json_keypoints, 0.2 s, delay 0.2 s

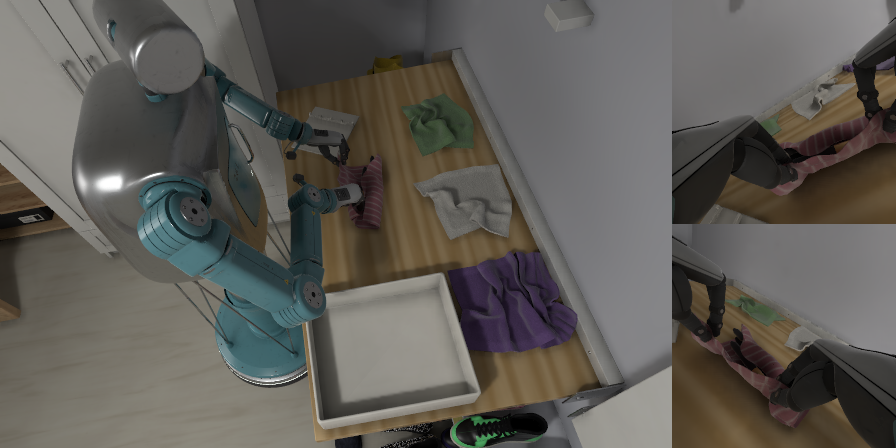R 371 50 845, 8 33 -94, 99 11 12, 0, tips 14 38 125, 21 48 125, 5 50 124. L 375 193 857, 26 -19 -95, -96 -6 -26, 0, tips 14 -37 125, 17 -51 126, 4 -48 126. Base. Camera 305 -713 1915, 1 55 -84, 98 -18 -11
{"right": {"points": [361.3, 11.3, 957.9, 360.7, 49.3, 843.6, 380.5, 51.5, 846.0], "thumb": [14.2, 38.2, 125.2], "index": [21.3, 48.4, 125.1], "middle": [5.2, 49.8, 124.5]}, "left": {"points": [343.5, 216.2, 970.7, 365.6, 192.7, 854.7, 384.9, 193.9, 859.9], "thumb": [13.7, -37.4, 125.1], "index": [16.7, -51.2, 125.6], "middle": [4.0, -48.5, 126.1]}, "base": [0.0, 0.0, 0.000]}

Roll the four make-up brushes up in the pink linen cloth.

{"right": {"points": [384.3, 15.1, 967.4, 378.6, 49.9, 852.3, 398.4, 51.9, 853.7], "thumb": [17.0, 62.0, 115.9], "index": [19.4, 34.9, 118.5], "middle": [5.1, 43.6, 121.3]}, "left": {"points": [379.2, 219.0, 986.1, 388.4, 194.2, 868.6, 408.1, 194.9, 871.7], "thumb": [17.2, -61.2, 115.8], "index": [19.8, -35.2, 119.0], "middle": [4.9, -39.5, 121.2]}, "base": [0.1, 0.1, 0.000]}
